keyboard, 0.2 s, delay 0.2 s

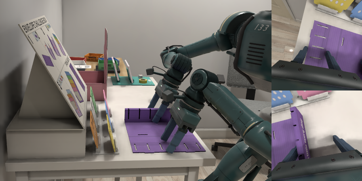R 81 396 1114, -43 90 -5, -13 -1 99, 107. L 112 396 869, -42 91 1, -14 -7 99, 61. Base. Camera 414, 1 27 96, 100 -4 0

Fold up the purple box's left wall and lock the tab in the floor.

R> z2 L> r28 w5 i5 j1 x1
